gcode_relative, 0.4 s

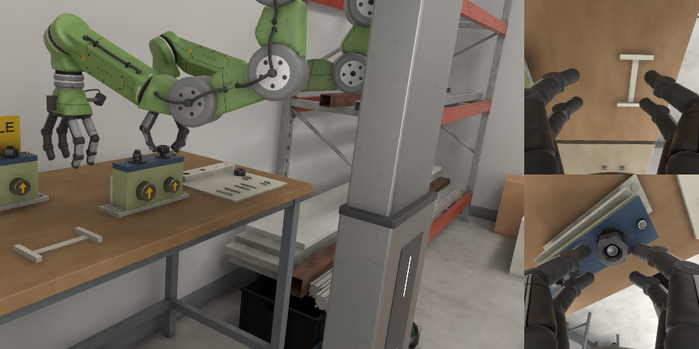R 498 65 153, -4 3 -100, -53 -85 0, 43, tips 19 -30 146, 18 29 147, -18 29 146, -18 -29 147. L 487 352 163, -1 0 -100, -100 -1 1, 70, tips 18 43 146, 18 -43 146, -18 -43 146, -18 43 147. Base. Camera -428 957 426, 54 -80 -25, -81 -58 9

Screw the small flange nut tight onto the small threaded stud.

T1 G91 G1 X-1.0 Y-13.8 Z-0.9 A-0.6 B-1.5 C48.4 S43.2
T2 G91 G1 X0.0 Y0.0 Z0.0 A0.0 B0.0 C0.0 S69.9
